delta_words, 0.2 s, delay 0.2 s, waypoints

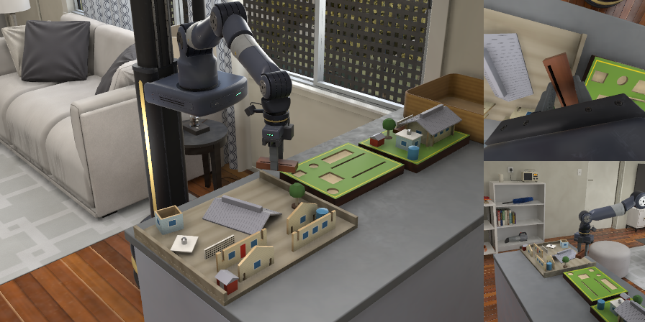R 72 719 1433, 0 100 0, 33 0 94, 37. Base. Camera 822, -2 44 90, 100 3 0

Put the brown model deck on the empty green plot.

R right 20 up 15 away 20 ccw 27 close 11
